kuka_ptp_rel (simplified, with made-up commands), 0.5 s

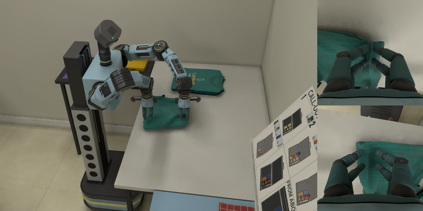R joints 144 26 -130 138 -59 52 166, 291 -94 84, 0 0 -100, -13 99 0, 24, tips 19 -21 131, 19 20 131, -19 20 131, -19 -20 131. L joints 106 -4 -109 65 -67 79 -19, 491 -68 78, 0 0 -100, 13 -99 0, 2, tips 18 11 129, 19 -8 128, -19 -9 129, -19 9 129. Torso joints 594. Base. Camera 587 -1518 1270, -13 78 -61, 99 14 -3

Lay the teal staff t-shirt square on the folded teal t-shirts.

R: PTP_REL {A1 -0.89, A2 -1.19, A3 -0.94, A4 0.21, A5 -1.57, A6 -1.70, A7 1.14}
R: GRIP(34.9)
R: SET_thumb({thumb_x 0.0, thumb_y -4.3, thumb_z -0.2})
R: SET_index({index_x 0.0, index_y 4.3, index_z -0.6})
R: SET_middle({middle_x 0.0, middle_y 3.1, middle_z -0.3})
R: SET_ring({ring_x 0.0, ring_y -3.5, ring_z -0.3})
L: GRIP(0.5)
